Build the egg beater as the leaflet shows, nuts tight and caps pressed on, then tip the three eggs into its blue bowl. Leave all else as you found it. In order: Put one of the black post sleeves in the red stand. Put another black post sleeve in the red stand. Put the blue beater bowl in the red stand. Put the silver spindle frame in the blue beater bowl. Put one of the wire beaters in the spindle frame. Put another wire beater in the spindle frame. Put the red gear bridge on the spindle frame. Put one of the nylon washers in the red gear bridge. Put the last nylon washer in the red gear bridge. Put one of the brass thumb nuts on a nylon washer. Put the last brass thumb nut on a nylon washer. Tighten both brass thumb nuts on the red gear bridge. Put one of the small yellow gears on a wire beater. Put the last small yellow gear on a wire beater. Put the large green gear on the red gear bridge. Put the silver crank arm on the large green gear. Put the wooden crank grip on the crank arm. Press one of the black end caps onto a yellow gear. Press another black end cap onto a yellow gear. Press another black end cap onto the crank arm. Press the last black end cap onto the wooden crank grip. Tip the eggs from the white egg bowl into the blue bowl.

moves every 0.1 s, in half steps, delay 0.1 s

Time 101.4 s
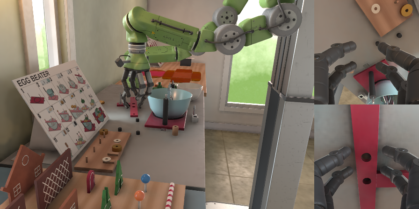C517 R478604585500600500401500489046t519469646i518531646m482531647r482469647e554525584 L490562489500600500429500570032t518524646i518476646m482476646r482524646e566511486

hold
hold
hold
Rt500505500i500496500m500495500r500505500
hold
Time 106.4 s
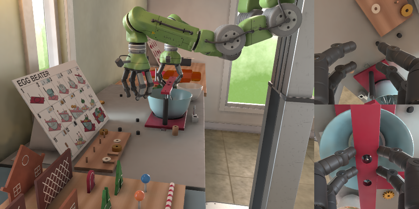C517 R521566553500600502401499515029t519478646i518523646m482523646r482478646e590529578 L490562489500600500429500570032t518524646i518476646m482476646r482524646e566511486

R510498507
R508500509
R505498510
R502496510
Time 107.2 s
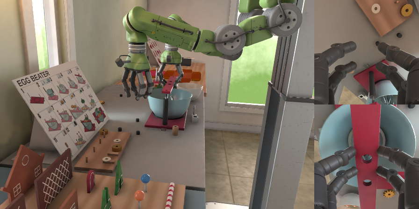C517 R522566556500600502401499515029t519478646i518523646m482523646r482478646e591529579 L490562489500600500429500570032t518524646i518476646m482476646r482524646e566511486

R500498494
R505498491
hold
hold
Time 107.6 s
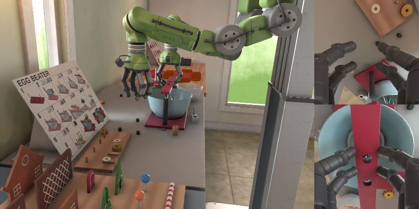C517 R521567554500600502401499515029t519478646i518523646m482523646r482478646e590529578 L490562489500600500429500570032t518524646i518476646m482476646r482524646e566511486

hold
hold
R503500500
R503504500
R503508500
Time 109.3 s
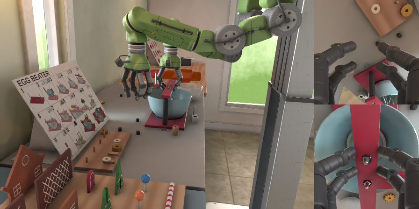C517 R521571554500600502401500515029t519478646i518523646m482523646r482478646e591531579 L490562489500600500429500570032t518524646i518476646m482476646r482524646e566511486

hold
R501498501
R499500501
R500500500
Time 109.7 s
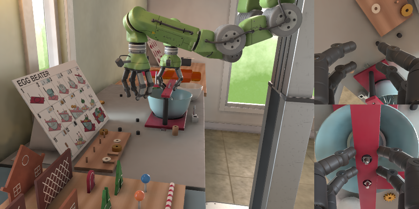C517 R521570554500600502401499515029t519478646i518523646m482523646r482478646e591531579 L490562489500600500429500570032t518524646i518476646m482476646r482524646e566511486

R501498499
R504498498
hold
R504498501
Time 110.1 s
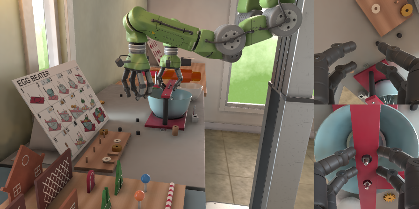C517 R521571554500600502401499515029t519478646i518523646m482523646r482478646e591531579 L490562489500600500429500570032t518524646i518476646m482476646r482524646e566511486

R503496503
hold
R500498503
hold
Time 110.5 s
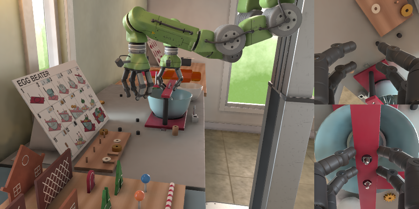C517 R522571555500600502401499515029t519478646i518523646m482523646r482478646e591531579 L490562489500600500429500570032t518524646i518476646m482476646r482524646e566511486

R500498500
hold
R503496500
hold
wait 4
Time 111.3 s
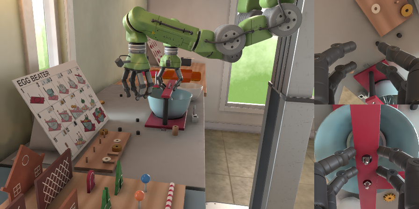C517 R521571555500600502401499515029t519478646i518523646m482523646r482478646e591531579 L490562489500600500429500570032t518524646i518476646m482476646r482524646e566511486

R501498499
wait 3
R503498500
R503502500
R503506500
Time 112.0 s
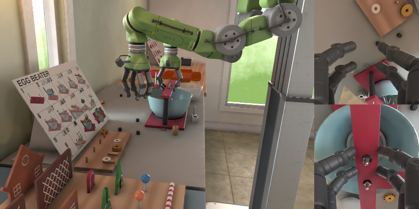C517 R521571554500600502401499515029t519478646i518523646m482523646r482478646e591531579 L490562489500600500429500570032t518524646i518476646m482476646r482524646e566511486

R503508500
R503508500
hold
hold
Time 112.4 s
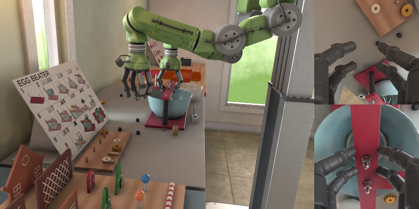C517 R521573554500600502401499515029t519478646i518523646m482523646r482478646e591532579 L490562489500600500429500570032t518524646i518476646m482476646r482524646e566511486

hold
R501500501t500517494i500476492m500475491r500525491
R501498501t500502500i500497500m500497500r500503500
Rt500499500i500501500m500501500r500499500
R503496500t500499500m500501500r500499500
R503482500t500498499i500501499m500501499r500499499
R501462501i500502499m500501499r500498499
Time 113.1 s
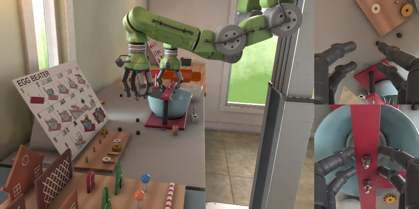C517 R521573554500600502401499515034t519475646i518525646m482525647r482475647e591532579 L490562489500600500429500570032t518524646i518476646m482476646r482524646e566511486

R502440510t500497500i500503500m500503500r500496500
R501426523500498500500t500497501i500504501m500504501
R500428554500488500500t500497501r500497501
R498440584500476500500m500502500
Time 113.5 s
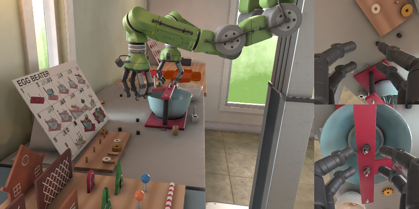C517 R521562556499600502401499514039t519473646i518528646m482528646r482472646e590526579 L490562489500600500429500570032t518524646i518476646m482476646r482524646e566511486

R495462605500464497500t500498500
R494482615501454499500m500501500r500499500
R493496619501446499500
R491504618501442499500
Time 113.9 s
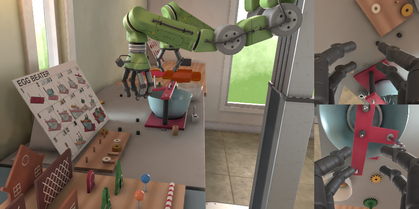C517 R520553576500600501400500490043t519470646i518529647m482529646r482471647e592518582 L490562489500600500429500570032t518524646i518476646m482476646r482524646e566511486

R488512618501438499500
R487518617500436500500
R490520617501436501500
R497522618501436501500
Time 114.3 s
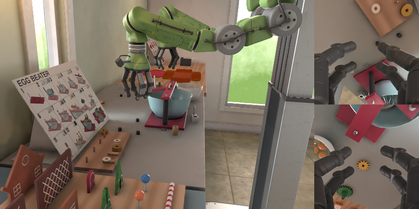C517 R518555600500600500414500449043t519470646i518529647m482530647r482470647e590515586 L490562489500600500429500570032t518524646i518476646m482476646r482524646e566511486

R514522617503438500500
R530518613501440501500
R543514608501446501500
R550510606503452500500
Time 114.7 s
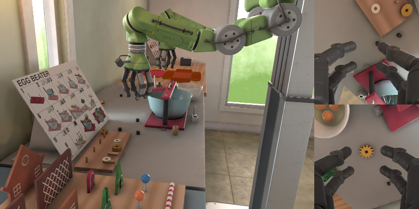C517 R520559624500600500444500417043t519470646i518529647m482530647r482470647e587514591 L490562489500600500429500570032t518524646i518476646m482476646r482524646e566511486

R554508602503462500500
R551506593503472500500
R541504574
R528502552
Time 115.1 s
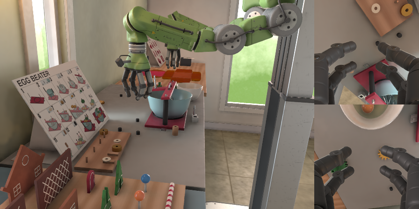C517 R530561645500600500469499405043t519470646i518529647m482530647r482470647e588513596 L490562489500600500429500570032t518524646i518476646m482476646r482524646e566511486

R516502527
R506500508500500500500
hold
hold
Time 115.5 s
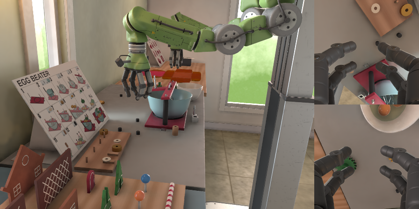C517 R534562653500600500471500404043t519470646i518529647m482530647r482470647e587512599 L490562489500600500429500570032t518524646i518476646m482476646r482524646e566511486

hold
hold
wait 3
R503498497 Lt500502501i500497501m500498501r500503501
Lt500514504i500485504m500486504r500515504
